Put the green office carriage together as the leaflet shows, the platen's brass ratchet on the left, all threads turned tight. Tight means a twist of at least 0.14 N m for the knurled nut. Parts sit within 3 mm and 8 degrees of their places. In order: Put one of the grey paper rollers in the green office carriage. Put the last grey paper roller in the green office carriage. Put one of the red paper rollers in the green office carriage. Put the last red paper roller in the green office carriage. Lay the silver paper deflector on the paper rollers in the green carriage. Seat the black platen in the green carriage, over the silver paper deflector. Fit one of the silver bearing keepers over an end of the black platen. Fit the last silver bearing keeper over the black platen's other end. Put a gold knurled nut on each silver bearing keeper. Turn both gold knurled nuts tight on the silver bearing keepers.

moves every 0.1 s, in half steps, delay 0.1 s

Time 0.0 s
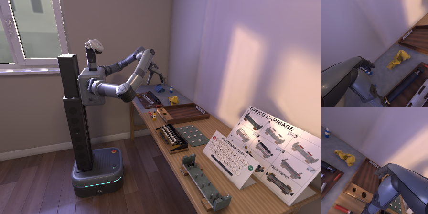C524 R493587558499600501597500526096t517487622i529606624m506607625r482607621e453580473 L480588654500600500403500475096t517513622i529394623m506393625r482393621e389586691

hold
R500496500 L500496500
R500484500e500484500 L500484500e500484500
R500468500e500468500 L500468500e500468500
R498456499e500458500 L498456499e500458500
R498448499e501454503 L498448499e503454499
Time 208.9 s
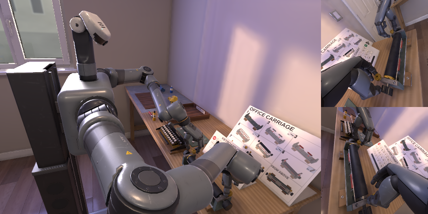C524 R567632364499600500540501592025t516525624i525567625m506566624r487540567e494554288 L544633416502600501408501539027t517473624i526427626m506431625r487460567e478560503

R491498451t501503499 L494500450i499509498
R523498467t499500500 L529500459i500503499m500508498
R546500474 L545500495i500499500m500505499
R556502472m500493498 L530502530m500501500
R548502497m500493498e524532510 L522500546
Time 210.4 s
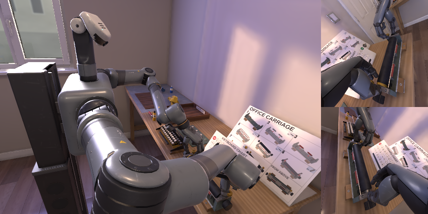C524 R567631358499600500540500592024t518528624i525566625m506572626r487540567e492550287 L545633409501600501408501540022t517473624i525435624m506433625r487460567e482561498

R555502471m500493498 L526502529i500499500m500501499
R548502497m500493498 L520500546
R533500537t500499500i499493499m500498500 L531498549t496500500m500499501e491486513
R504500547m500501500 L513500549
R475502528i500499500 L473502540t495490498
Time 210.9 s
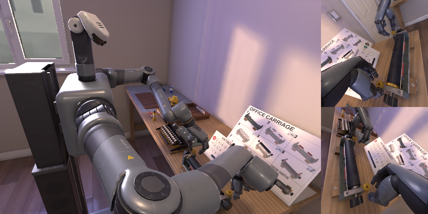C524 R576631361499600500540500592023t516527624i525566625m506566624r487540567e498559289 L550632418501600501408501540026t517476624i525434624m506433625r487460567e480559501

R454502520m500501500 L451504509t499496499
R445500530t504502500i500501500 L462498472t500499500
R450500511t508508500 L471498450t501501500
R465496467t506512499 L470502445i499508499
R492500453t502504499 L495502451i499508499m500503499e528502467
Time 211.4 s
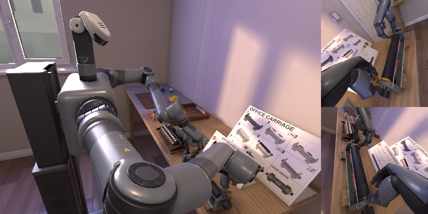C524 R565632361499600500540501592023t517527624i525567625m506567624r487540567e492550287 L542633413501600501408501540027t516473623i525432625m506426627r487460567e479561502

R522500469t500501500 L532500462i500503499m500509497
R546500474t499499500 L543496495i500499500
R555502470m500494499 L526500529m500501499
R546502498t499499500m500493498 L520500546m500499500
R533500537i499493499m500498500 L531500549t497499500m500499501
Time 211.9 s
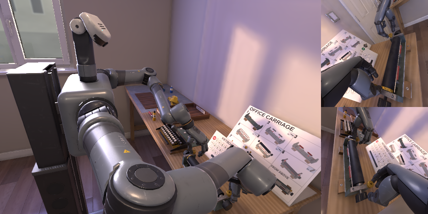C524 R574632355499600500540500592024t517528624i526569625m506566625r487540567e495557288 L548633413500600500409500540028t521478624i525433625m506434624r487460567e481560499

R522500545i500496499e529532514 L532500538t495494499
R513502524i500499500m500501501e513508509 L521500517t497490499
R504502504m500501500 L505502503t500496500
Lt501499500
Lt501501500
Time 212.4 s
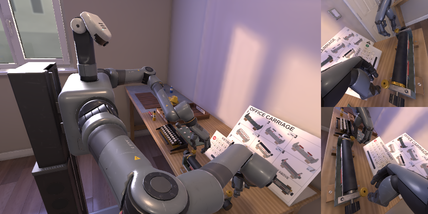C524 R578632361499600500540501592023t517527624i525566625m506566625r487540567e499561290 L553633418501600501408500540022t516472624i525433625m506433625r487460567e481560500

hold
hold
hold
R476500499 L470500512
R453500504 L444500519
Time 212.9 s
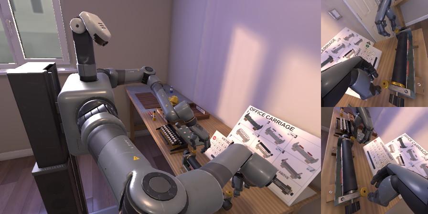C524 R576632361499600500540501592023t516527624i525566625m506566625r487540567e498559290 L551633419501600501409500540023t517473623i525433625m506433625r487460567e479560502

R449498522 L450500497
R450498533t505502500 L471498468e513500487
R459498502t507510499 L474502449i500505499
R472498457t504508499 L477502448i499509499
R501498453t501502500 L504500451i499508499
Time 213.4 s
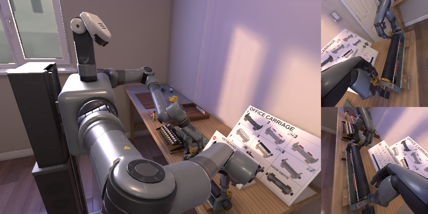C524 R566632362499600499540501592023t517527624i525566625m506567625r487540567e494553288 L543633415501600501408501539027t517473623i526431625m506428626r487460567e479560502

R530500470t499500500 L535498466i500502499m500508497
R551502474 L539498506i500499500m500503499
R553504475499494502500t499499500m500492498 L521502535500494500500
R534502495498464499500 L496502534500464500500m500499500e493504510
R509500522500432500500i499492498m500499499 L485502526500430500500m500499500
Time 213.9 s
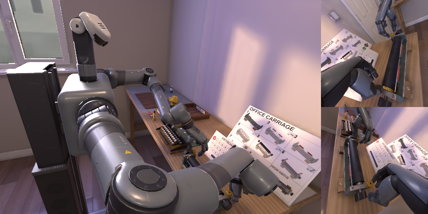C524 R574632355499600500529500596025t517527623i526571626m506566624r487540567e496559289 L547633413500600501404500530024t521474624i525434625m506434624r487460567e482562499

R487502527499416502500m500501500 L489504513500414500500t495499500
R472506515499418502500i500495498e537540529 L496506503500418500500
R479504503500450500500i500497499 L498504499501450498500t499500500
R492500498500482500500i500499500 Lt501500500
Ri500502501 Lt501500500
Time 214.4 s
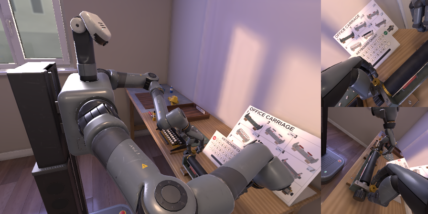C524 R571633358499600500475500597022t517527624i525564624m506567624r487540567e504569294 L546634415500600501403500476023t516473624i525434625m506433624r487460567e486567491

hold
hold
hold
hold
hold
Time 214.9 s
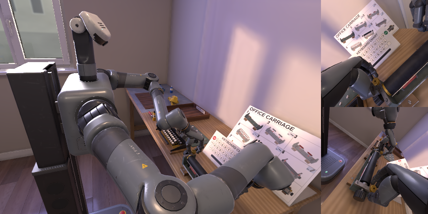C524 R571633359499600500475500597023t517527624i525566624m506567624r487540567e504569295 L546634415500600501403500476023t517473624i525434625m506433624r487460567e486567491

L501498498500498500500
Rt500503500i500498500m500498500 L502498496t500497500i500503500m500502500
Rt500505500i500496500m500496500 Lt500495500i500505500m500504500
Ri500496500m500495500 Lt500495500m500504500
Rt500504500i500495500m500495500 Lt500495500i500505500m500504500
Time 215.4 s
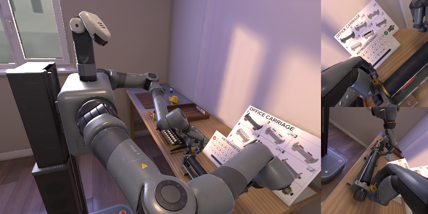C524 R571633359499600500475500597017t517530624i525564625m506563624r487540567e504569295 L546633415500600501403500475017t517470624i525437625m506436624r487460567e486567491

Rt500499500i500501500m500495500 Lt500500499i500501500m500504500
Rt500501500i500499500m500499500 Lt501493498i500504499m500502499
Rt501515495i499493497m500495497r500500499 Lt502478492i499511496m500508496r500500498
Rt503529489i499486495m500489494r500500497 Lt504466485i499517493m500514493r500500497
R500500500500502500500 L499498502500504500500t505463482i498519492m500516492
R499498502500516500500i499487496m500489495r500500497 L499498502500516500500t505464483r500500497
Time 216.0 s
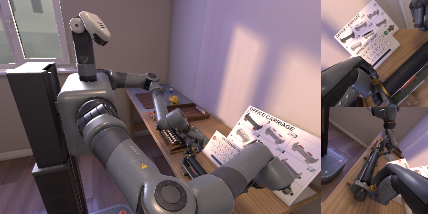C524 R571633358499600500475500597012t517532623i525562624m506561624r487541565e504569295 L546633414500600501403500476012t517467623i525439624m506438624r487460565e486567491

R499498502500530500500r500500497 L501498503500528500500t505465483r500500497
R499498502500534500500 L501498503500534500500
R499498502501534498500t505526490r500500497 L501498503500536500500r500500497
R499498502501536498500t507528489i499487495m500487494r500500497 L501498503500536500500e486480524
R499498502500536500500t508531486i499485494m500486493 L501498503500536500500
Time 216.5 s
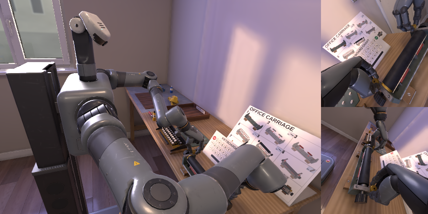C524 R570633359499600500507500600012t514532623i525561624m506561624r487541560e499563290 L546633414500600501400500507011t517467623i525439624m506438624r487460560e483564497

R501498503500536500500t509534484i499484494m500484492r500501497 L503498504500536500500m500516492r500499497
R501498503498536499500 L503498504500536500500
R500498500498534499500t507530487i499486495m500487494 L503498504500536500500
R500498500501536498500t507531486i499485494r500501499 L503498504500536500500
R501498503501536498500t506530487 L503498504500536500500t504465483r500499499
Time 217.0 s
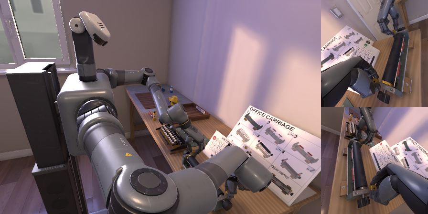C524 R570633358499600500540500592012t516533623i525562624m506560624r487542557e494555288 L546633415501600501408500540011t518467623i525439624m506439624r487459557e480561501

R501498503500536500500t505526490i499487495m500489495r500501499 L503498504500536500500
R501498503500536500500t506527489m500488495 L503498504500536500500e497470505
R501498503500534500500t506531486i499485494m500486493 L503498504500536500500
R501498503500536500500t506528488i499487495m500488494 L503498504500536500500
R501498503501534498500t506527489 L503496504500534500500
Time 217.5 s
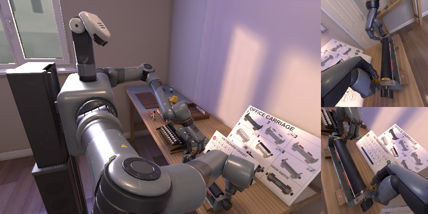C524 R570633359498600500568501573012t516532623i525561624m506560624r486543556e492550287 L545634415501600501427500568011t518467623i525439624m506439624r486458556e479554501

R501498503501526498500t506529488i499486495 L504496502500526500500
R501498503500518500500t507533485i499484494m500486493 L504496502500518500500t502466483r500499500
R501498503498514499500t507536482i499482493m500484492 L504496502498514499500e504478491
R501498503498512499500 L504496502500512500500
R501498503500512500500t508536483 L504496502500512500500
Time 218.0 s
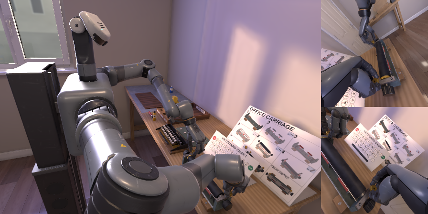C524 R570633359499600500580500560011t515533623i525561624m506560624r486543556e491550287 L545634415500600501440500580011t519467623i525439624m506439624r486457556e481548499

R501498503500512500500 L504496502500514500500
R501498503500512500500 L504496502501514498500t500466483i498519492
R501498503500512500500 L504496502501512498500
R501498503500512500500 L504496502498512499500e504490493
R501498503500512500500t510536483 L504496502498512499500
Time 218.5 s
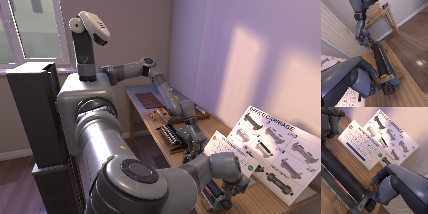C524 R570633359499600501585500552011t514533623i525561624m506560624r486543556e490551286 L545634415501600501448500586011t519467623i525438624m506439624r486457556e481547498

R501498503500514500500 L504496502500512500500
R501498503500514500500 L504496502500514500500
R499500502500496500500 L499500502500498500500
hold
hold
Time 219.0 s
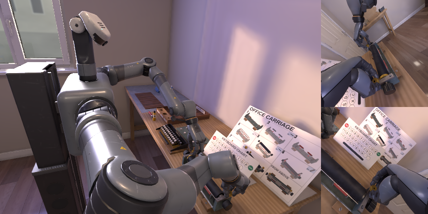C524 R570633359500600501587500549011t516533623i525561624m506560624r486543556e490551286 L545634415500600500452500588011t518466623i525439624m506439624r486457556e482546497

hold
Lt500467484
R501500503500506500500 Lt499477491i499513495m500510495
R501500503500522500500 L502498501t500494498i500503499m500503499
R501498503500536500500t510536482 Lt500501500i500499500m500499500
R501498503500542500500 L502496501t500501500i500499500m500499500
